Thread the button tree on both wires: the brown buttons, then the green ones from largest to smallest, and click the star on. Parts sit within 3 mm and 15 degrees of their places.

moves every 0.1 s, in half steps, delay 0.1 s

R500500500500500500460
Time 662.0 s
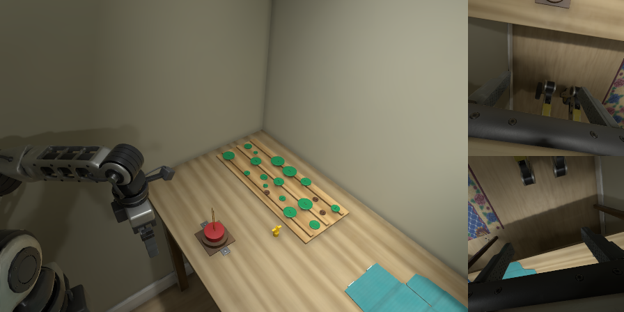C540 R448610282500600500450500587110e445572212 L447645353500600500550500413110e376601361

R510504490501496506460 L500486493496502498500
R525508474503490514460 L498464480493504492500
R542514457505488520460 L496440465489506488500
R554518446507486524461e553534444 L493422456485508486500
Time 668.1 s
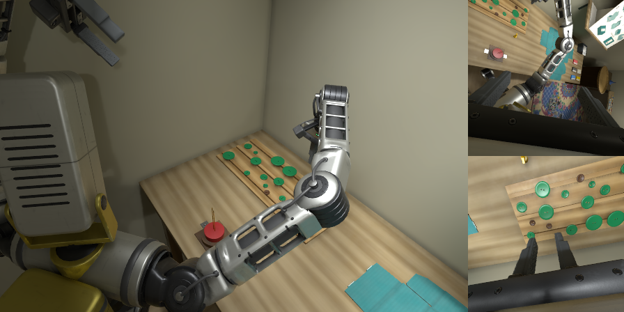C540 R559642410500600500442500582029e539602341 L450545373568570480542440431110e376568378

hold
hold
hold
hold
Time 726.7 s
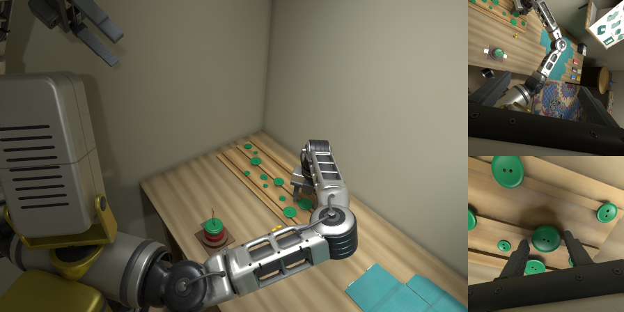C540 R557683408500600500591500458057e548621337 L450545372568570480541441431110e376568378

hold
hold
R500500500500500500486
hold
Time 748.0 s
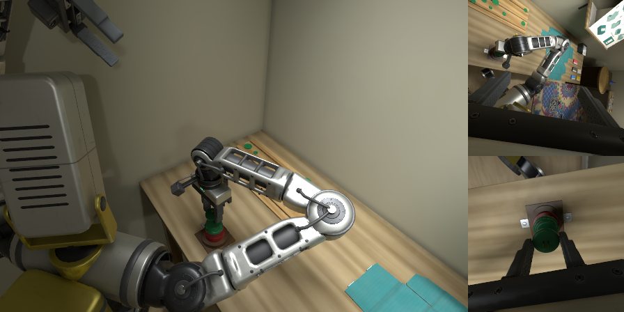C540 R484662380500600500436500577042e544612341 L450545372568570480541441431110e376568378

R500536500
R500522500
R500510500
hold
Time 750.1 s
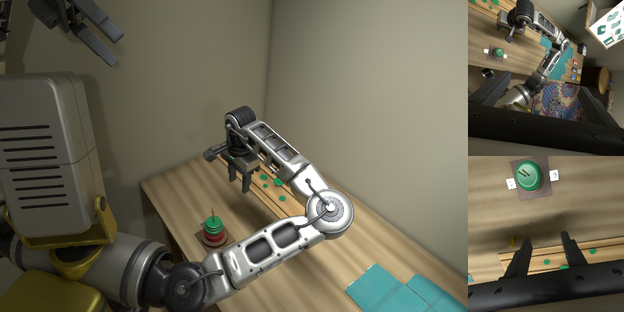C540 R505652400500600500438500578047e544612341 L450545372568570480541441431110e376568378

R574552573499504498500
R574552573501504497500
R572550574502504499500
R571548572502504499500
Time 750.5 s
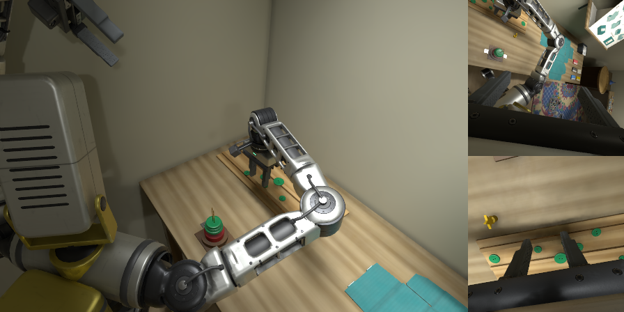C540 R520662415500600499440500580047e543617347 L450545372568570480541441431110e376568378

R566546568502504499500e482514540
R559542559e480512541
R548538548
R536536539
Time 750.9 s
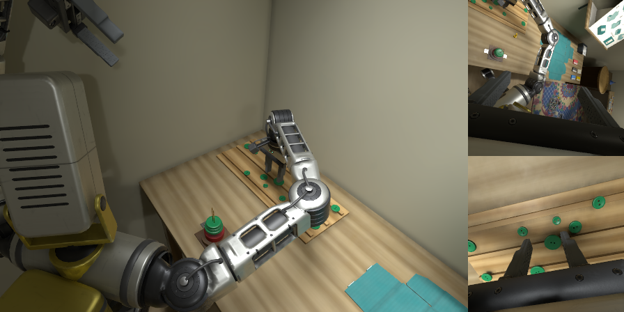C540 R534671429499600499442500582047e540621356 L450545372568570480541441431110e376568378

R528530528501502497500
R517522518
R508510509502500499500
hold
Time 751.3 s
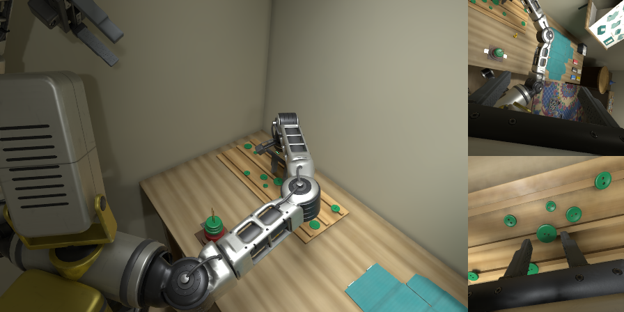C540 R539676434500600500443500582047e536624362 L450545372568570480541441431110e376568378

hold
R499518498
R499534498
R500536500
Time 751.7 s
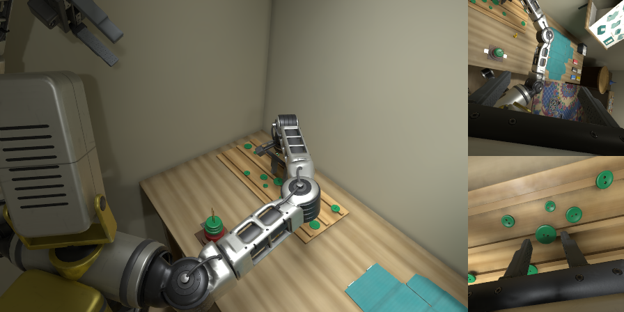C540 R539679434500600500443500582047e537625362 L450545372568570480541441431110e376568378

R500526500
R500514500
hold
hold
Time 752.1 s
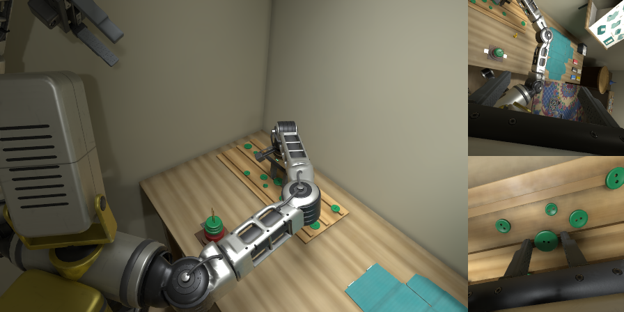C540 R539684434500600500443500582047e537627362 L450545372568570480541441431110e376568378

hold
R500500500500500500485
hold
hold
hold
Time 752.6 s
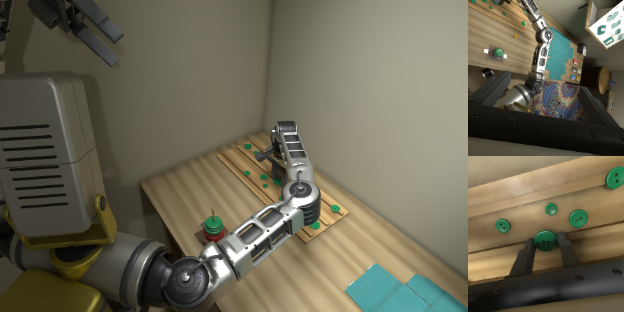C540 R539684434500600500443500582037e537627362 L450545372568570480541441431110e376568378

R499488498
R499466498500500500494
R490446490500498500500
R473438474500496500500
R456440456500492500500
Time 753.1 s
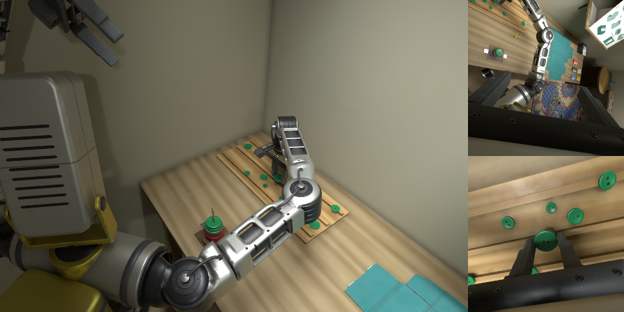C540 R538677433500600500442500582037e537625361 L450545372568570480541441431110e376568378

R442448443500490500500
R435456434498488501500e521476451
R431460431498488501500
R431460431498486501500
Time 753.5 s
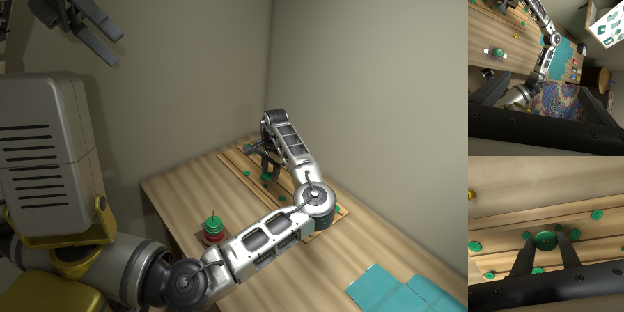C540 R526666422501600501437500577037e542619351 L450545372568570480541441431110e376568378

R431460431498486501500
R431460431498486501500
R431460431498484501500
R431462431499484503500e500478479
